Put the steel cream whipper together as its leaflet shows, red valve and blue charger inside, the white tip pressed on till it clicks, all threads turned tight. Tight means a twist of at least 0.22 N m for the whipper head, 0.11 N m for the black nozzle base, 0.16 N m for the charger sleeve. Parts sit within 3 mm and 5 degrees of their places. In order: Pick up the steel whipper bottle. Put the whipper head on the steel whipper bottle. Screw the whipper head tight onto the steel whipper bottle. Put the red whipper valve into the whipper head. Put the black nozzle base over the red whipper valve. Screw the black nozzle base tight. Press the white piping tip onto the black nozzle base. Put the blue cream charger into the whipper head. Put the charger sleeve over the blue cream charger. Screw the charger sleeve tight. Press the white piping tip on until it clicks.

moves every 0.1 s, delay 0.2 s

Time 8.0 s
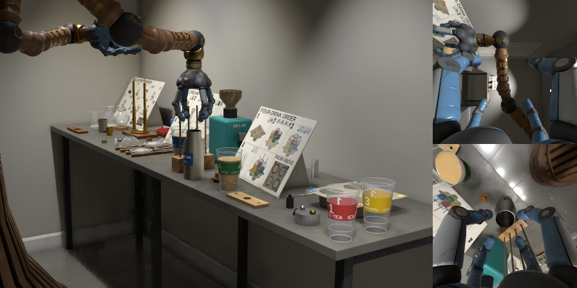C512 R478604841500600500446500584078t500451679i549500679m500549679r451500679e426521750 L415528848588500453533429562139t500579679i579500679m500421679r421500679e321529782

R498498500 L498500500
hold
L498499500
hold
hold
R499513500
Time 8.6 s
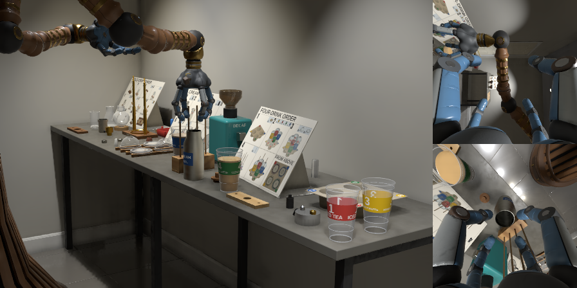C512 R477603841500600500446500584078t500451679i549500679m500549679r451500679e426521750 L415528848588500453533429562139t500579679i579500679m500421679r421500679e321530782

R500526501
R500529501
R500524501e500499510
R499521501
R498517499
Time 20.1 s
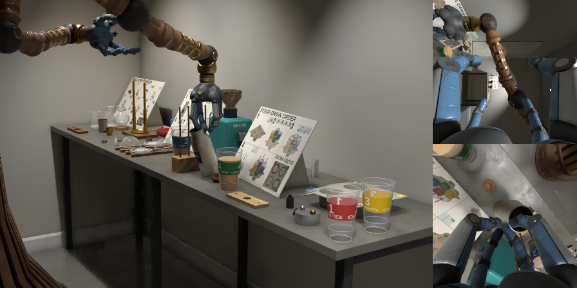C512 R490618853500600500446500584009t500478677i523500677m503506674r485497677e428510776 L414528849588500453533429562139t500579679i579500679m500421679r421500679e321530782

Rt500503499i489501494m501493495r510502494
Rt500497502i498501499m501501501r501502500
R498497499t500492504i505501502m502508505r494502504 L498502499
Re503504498 L499505500e501507502
Rt500497501i500500499m501504502r499501500e504508496 L499508500e501512502
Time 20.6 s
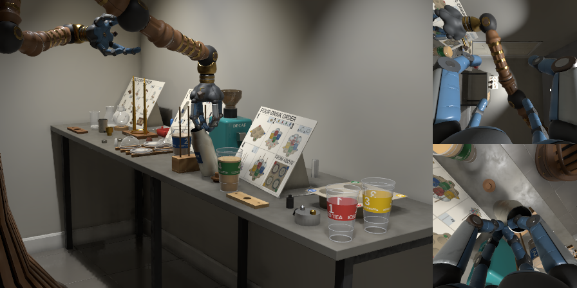C512 R490618853500600500446500584000t500483675i520499676m503501672r488496675e428510776 L415528849588500453533429562139t500579679i579500679m500421679r421500679e321530782

Rt500507496i488500494m500491494r511501493e504511495 L499511500e501514501
Rt500514492i479500488m500482487r521501486e504512496 L499513499e501515501
Rm500482488e504514495 L499515500e500517502
Rt500508496m500486490r516502490e504515494 L498517500e501519502
Rt500502500i490501495m501493496r509502495e505515494 L498519500e501520501
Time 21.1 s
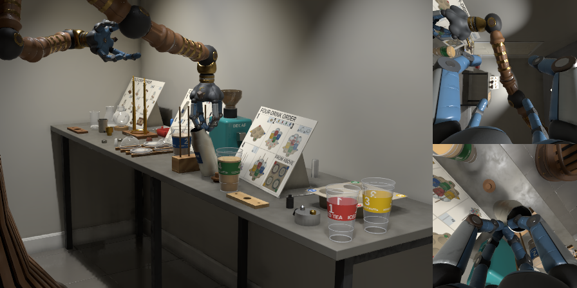C512 R490618853501600500446500584000t500485673i519499675m503501672r489496674e430516772 L415534848588500453533429562139t500579679i579500679m500421679r421500679e321535782

Rt500496502i498502499m501502501r500502500e505516495 L498520499e500521501
Rt500492504i504501502m502508504r494501503e505516496 L499520499e500522502
Re505516497 L499520500e501522502
Rt500501500i495500497m502499499r503501498e505515498 L499520500e501522502
Rt500510494i484500491m500487491r515501490e505515498 L499519500e501522502
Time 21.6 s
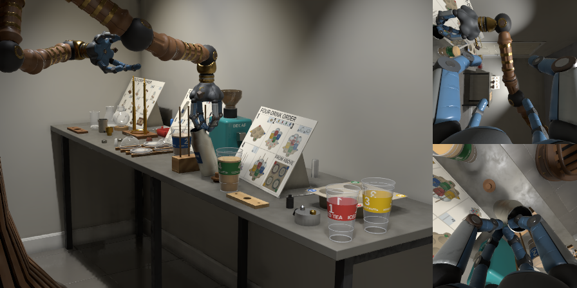C512 R490617853501600500446500584005t500479676i522500676m503504673r486497675e433526767 L415545848588500453533429562139t500579679i579500679m500421679r421500679e320546782

Rt500514492i479500488m500481487r521501487e505514498 L499518500e500520502
Rt500510494i482500489m500484489r517501489e504512499 L498516500e500518502
Rt500502499i490501494m501493496r509502495e504509500 L498514500e501515501
Rt500496502i499501499m501502501r500502500e503507501 L498512500e501513501
Rt500492504i505501502m501508505r494501504e503505501 L498509500e501511502
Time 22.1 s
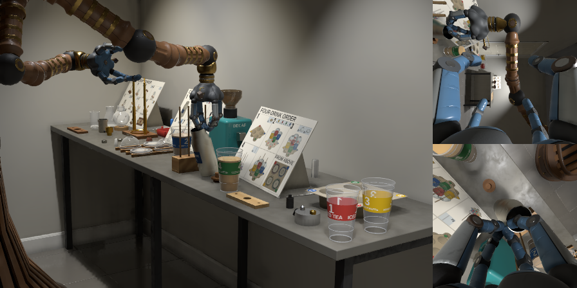C512 R490618853501600500446500584000t500485673i519499675m503501671r490496673e435535764 L415555849588500453533429562139t500579679i579500679m500421679r421500679e320556782

R499499500i504501502 L499506500e500508502
Rt500501500i495500498m501498499r503501499 L499503500e500505502
Rt500510494i484500491m500486490r515501490
Rt500514492i480500488m499480486r521501486
Rt500510494i483501490m500484488r517501489
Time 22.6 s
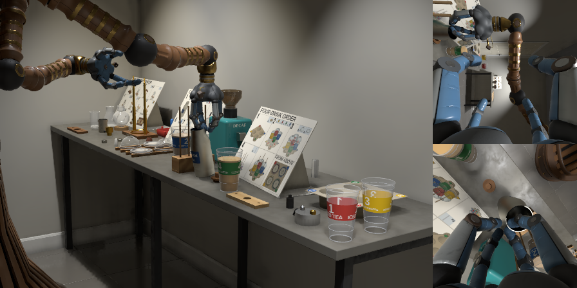C512 R490617853500600500446500584006t500479676i521500676m503505674r487497675e436538763 L415559849588500453533429562139t500579679i579500679m500421679r421500679e321561782

Rt500504498i488502493m500489493r512502493
Rt500498501i496503498m501498498r504501498
Rt500492504i505502502m501506504r495501503
Rt500492504i506502503m502507504r494501504
Rt500496502i501501501m501503502r498501501
Rt500506497i490501495m500491494r510501494
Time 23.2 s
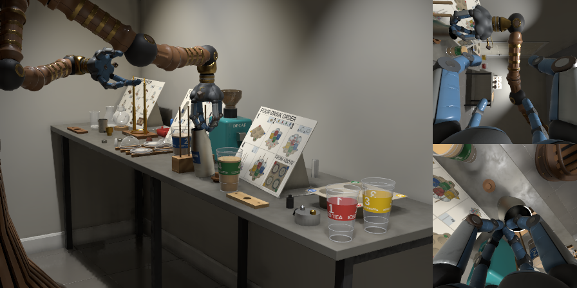C512 R490617853500600500446500584004t500480676i521499676m503504674r487497675e436538763 L415559849588500453533429562139t500579679i579500679m500421679r421500679e320561782

Rt500514492i480500488m499480486r521501486
Rr519501488
Rt500507496i485501491m500487490r514502491
Rt500499500i494502497m501496497r505502497
Rt500493503i503502501m501505502r496501502
Rt500492504i506502503m501507504r494501504
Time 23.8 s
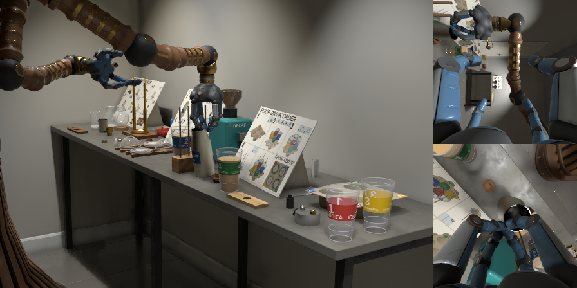C512 R490618853500600500446500584000t500484673i518498675m503502672r490496673e436538763 L415559849588500453533429562139t500579679i579500679m500421679r421500679e320561782

Rt500495503i503501501m502504502r497501502
Rt500505498i491501496m501493496r508501495
Rt500513493i481500489m500482488r519501488
Rt500513493i481500489m499481488r519501488
Rm500485489
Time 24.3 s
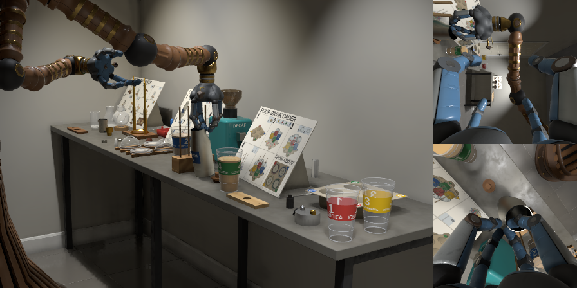C512 R490618853500600500446500584004t500481675i520499675m503504673r488497674e436538763 L415559849588500453533429562139t500579679i579500679m500421679r421500679e320561782

Rt500502499i490502494m501492494r509502494
Rt500496502i499503499m501500500r501501500
Rt500492504i506503503m502507504r494501504
Ri505502502r494501503
Rt500500499i497501499m501499499r502501499
Rt500510495i485500492m500487491r514501491
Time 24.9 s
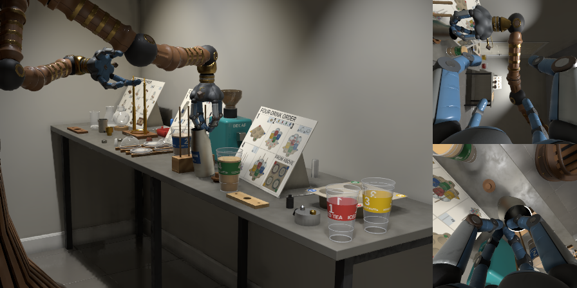C512 R490617853500600500446500584006t500479676i521500676m503505674r487497676e436538763 L415559849588500453533429562139t500579679i579500679m500421679r421500679e320561782

Rt500514492i480500488m499480486r521501486
Rt500510495m500483489r517501489
Rt500502499i490502494m500491494r510501494
Rt500496502i499502499m501500500r501501500
Rt500491504i506503503m501507504r494501504
R501499500i505502502m502507503r494501503
